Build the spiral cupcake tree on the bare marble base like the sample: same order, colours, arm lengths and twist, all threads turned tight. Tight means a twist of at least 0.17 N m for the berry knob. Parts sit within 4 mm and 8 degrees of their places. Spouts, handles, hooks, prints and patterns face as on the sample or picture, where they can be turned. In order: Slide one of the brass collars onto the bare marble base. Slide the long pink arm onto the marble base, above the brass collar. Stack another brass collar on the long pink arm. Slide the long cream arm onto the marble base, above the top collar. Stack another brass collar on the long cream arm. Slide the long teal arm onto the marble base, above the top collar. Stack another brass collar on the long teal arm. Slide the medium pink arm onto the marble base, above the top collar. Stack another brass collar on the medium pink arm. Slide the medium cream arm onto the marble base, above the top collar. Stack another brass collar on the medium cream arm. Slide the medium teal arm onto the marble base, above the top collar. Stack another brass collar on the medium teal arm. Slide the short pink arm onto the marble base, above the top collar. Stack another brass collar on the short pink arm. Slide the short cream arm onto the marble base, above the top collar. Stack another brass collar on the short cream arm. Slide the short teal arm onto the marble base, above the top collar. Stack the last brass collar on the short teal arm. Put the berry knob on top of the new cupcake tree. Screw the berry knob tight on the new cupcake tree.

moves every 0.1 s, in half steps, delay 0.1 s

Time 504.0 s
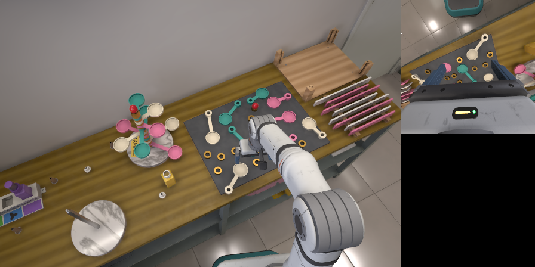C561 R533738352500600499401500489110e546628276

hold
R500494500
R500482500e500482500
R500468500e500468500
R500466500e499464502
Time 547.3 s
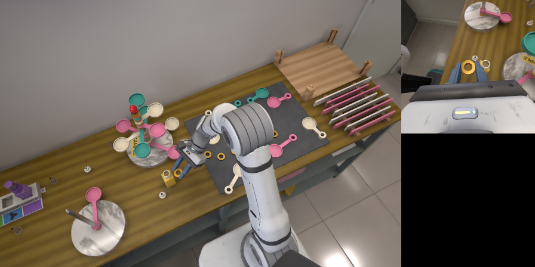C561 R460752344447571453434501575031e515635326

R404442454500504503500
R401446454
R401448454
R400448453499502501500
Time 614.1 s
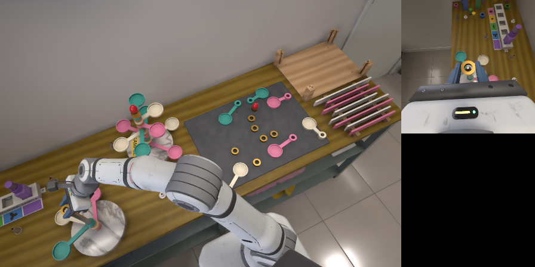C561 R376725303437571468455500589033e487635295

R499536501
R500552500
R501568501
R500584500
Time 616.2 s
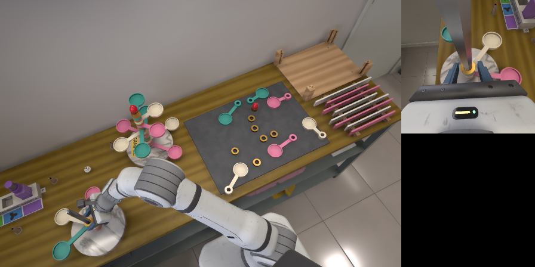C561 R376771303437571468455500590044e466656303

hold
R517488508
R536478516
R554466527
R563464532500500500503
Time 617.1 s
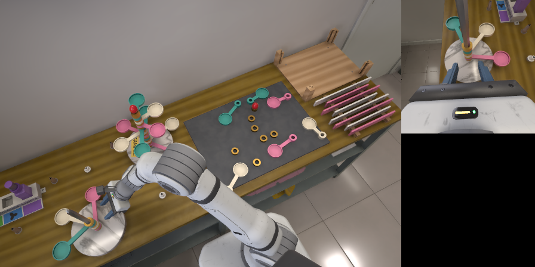C561 R393763311436571469456500590047e478645307

R608490551500504500500
R608492551
R608494551500504500500
R606494552501504499500
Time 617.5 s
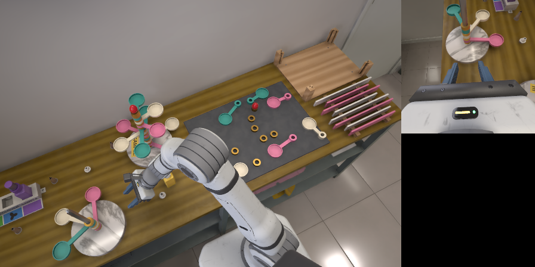C561 R417760323435570470458500591047e490638312

R606496549501504499500
R608496551499504499500
R608498551499504499500
R606498552500506500500
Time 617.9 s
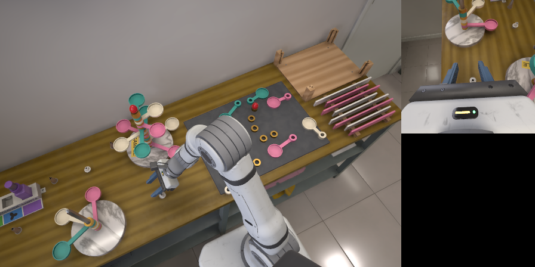C561 R439759333434570472461501592047e502635318

R608500551501506499500
R608502551501506499500
R606504552500506500500
R606508552500508500500
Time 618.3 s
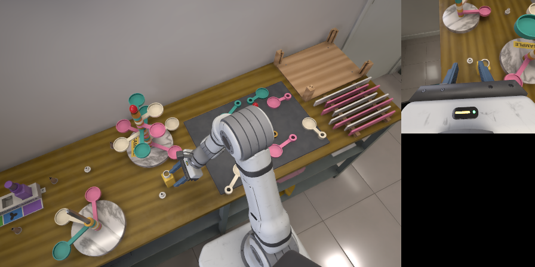C561 R457759342433570475465500594047e515633323

R606512552499508499500
R606514552500508497500
R606516555500508500500
R608516554500508500500
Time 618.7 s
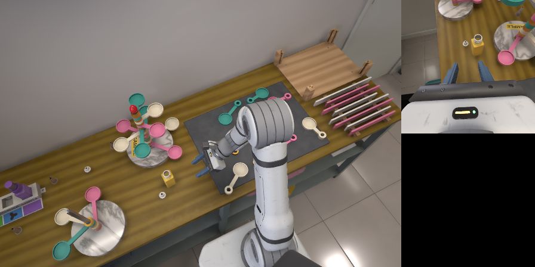C561 R481761353432570479470500596047e527634329

R608518551500506500500
R606516552500506497500
R606518552500506497500
R608516554501506499500
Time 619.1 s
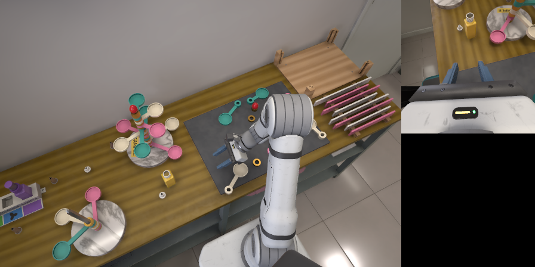C561 R502764363431570482475501597047e540638336

R608516551501504499500
R608516551501504499500
R606516549499504499500
R608516551500506500500
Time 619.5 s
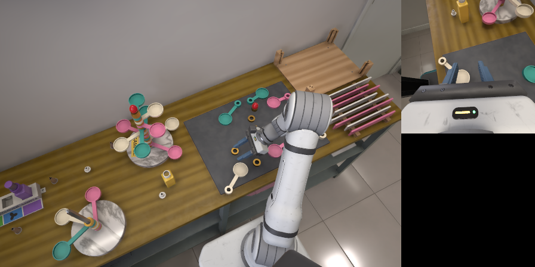C561 R523767373430570484478500598047e553643341

R608516551500506500500
R606516549
R606518549500504497500
R605518551500504497500
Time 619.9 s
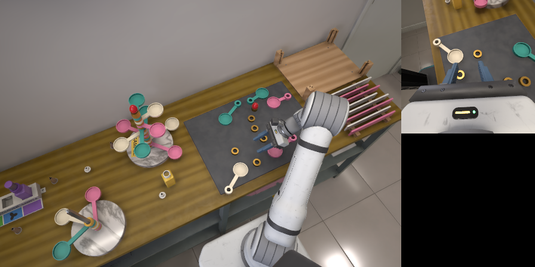C561 R545770383430570486481500598047e566650345

R606518549501506499500
R606520549
R605522548500504500500
R603524550500504500500
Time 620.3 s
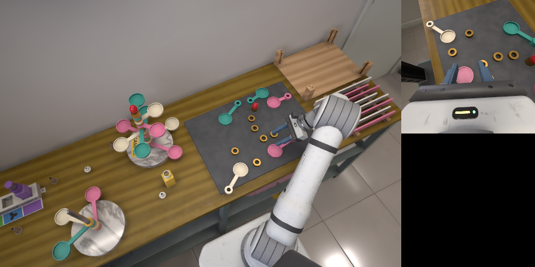C561 R566774393430570489484500599047e578659348

R600526547500504500500
R592532542501504499500
R562536529
R532538515
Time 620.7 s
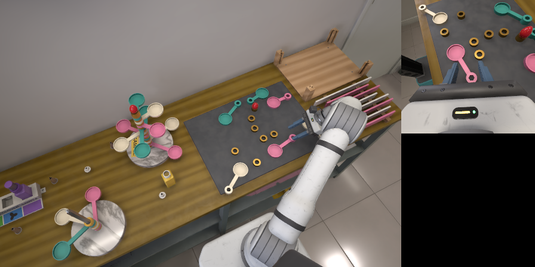C561 R585780402429570490487500599047e588673351

R509530505
R501522501
R500510500
hold
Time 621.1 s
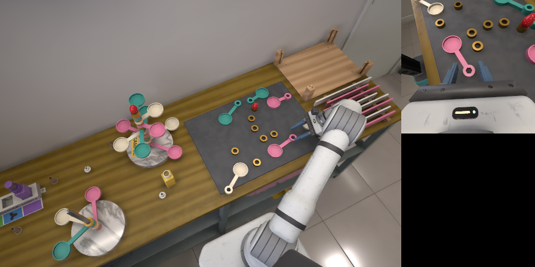C561 R588785404430570491487500599047e591680353

hold
R500514500
R499530501
R499540501
R500536500
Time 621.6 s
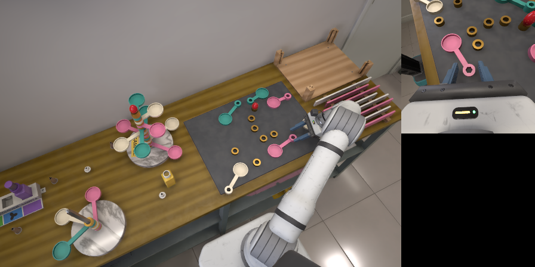C561 R588788404430570491487500599047e592682354

R500528497
R500518500
hold
R500502500
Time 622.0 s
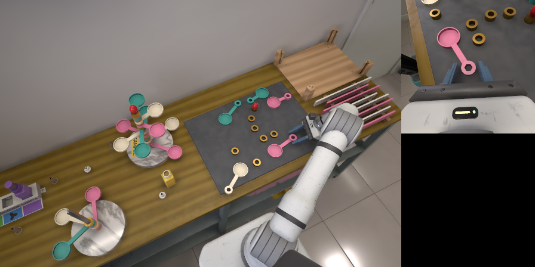C561 R587794404430570491487500599047e593686355

hold
R501500499500500500482
R500500500
hold
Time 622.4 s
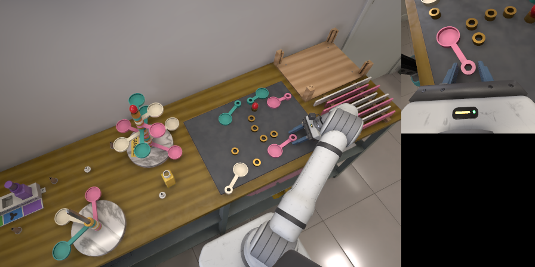C561 R588795404430570491487500599044e593686355

hold
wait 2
R500500500499500501495
hold
hold
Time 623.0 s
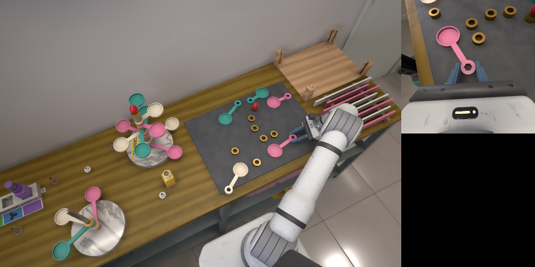C561 R587795404430570491487500599033e593687355

hold
hold
R500478500
R497454497
R481430491501498499500
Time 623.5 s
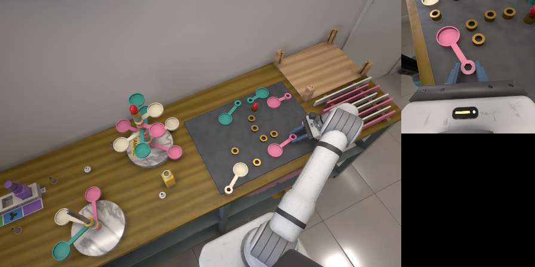C561 R588792404429570490487500599033e593686355

R459422480500494500500
R432428468500488500500
R411442458499484501500
R398454452499482501500
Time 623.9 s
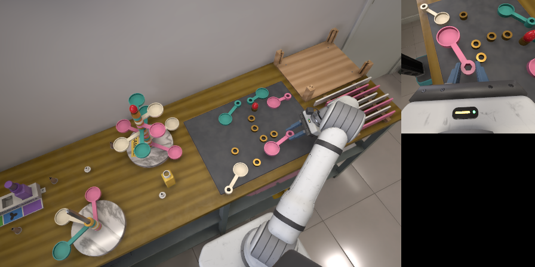C561 R578778399430571487482500598033e587672352

R397462450500482500500
R395466449500482500500
R394470451499482501500
R394472451499482501500
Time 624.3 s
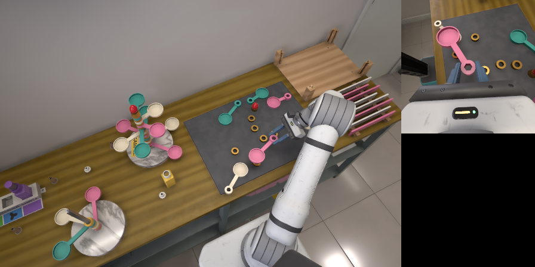C561 R557771389433571479470500595033e574658349

R394474451499482501500
R392474449500482500500
R392474449500482500500
R394474451500482500500
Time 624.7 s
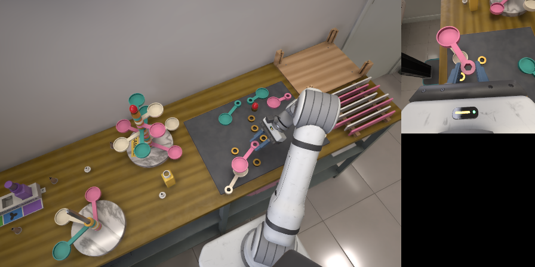C561 R536766379436571470458500591033e561649346

R395474449499482501500
R395474449499482501500
R395474449499482501500
R394470451500482500500
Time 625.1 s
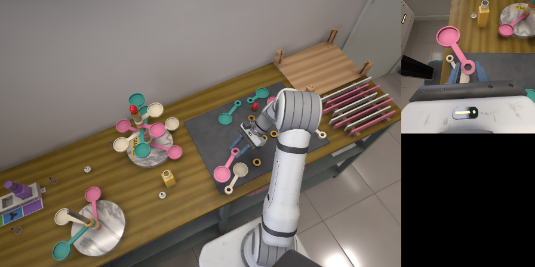C561 R515761369440571462447501585033e547642341

R395470452500482500500
R395468452499482501500
R395468452499482501500
R397466453500482503500
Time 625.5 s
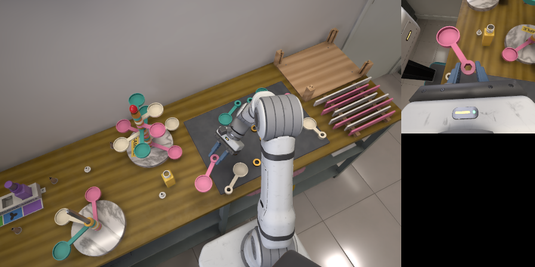C561 R497756360445571456438501578033e534637335

R395464452501484501500
R397462453499484501500
R397460453499484501500
R398460455499482501500
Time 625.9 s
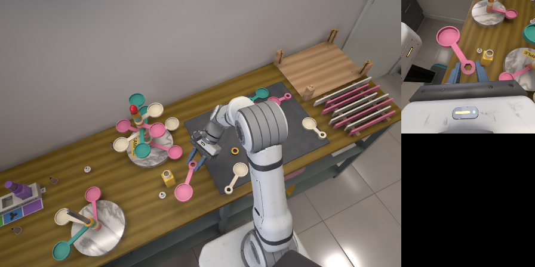C561 R473748349451571449428501569033e523633327

R398458455500482500500
R398456455500482500500
R397456456500484503500
R397456456500484503500
